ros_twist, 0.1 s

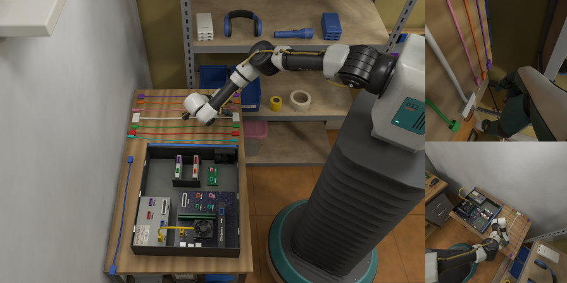R -50 -614 69, -40 65 -64, -86 -51 1, 38, tips 15 10 124, 15 83 126, 6 43 74, -10 40 66, -22 39 59. Base. Camera 868 -153 1215, -51 -30 -81, -51 86 0

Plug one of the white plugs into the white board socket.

twist: {linear: {x: 0.000, y: 0.000, z: 0.000}, angular: {x: 0.00, y: 0.00, z: 0.00}}
gripper: {position: 0.038}
thumb: {thumb_x: 0.000, thumb_y: 0.000, thumb_z: 0.000}
index: {index_x: 0.000, index_y: 0.000, index_z: 0.000}
middle: {middle_x: 0.000, middle_y: 0.000, middle_z: 0.000}
ring: {ring_x: 0.000, ring_y: 0.000, ring_z: 0.000}
little: {little_x: 0.000, little_y: 0.000, little_z: 0.000}
cmd_vel: {linear: {x: 0.000, y: 0.000}, angular: {z: 0.00}}
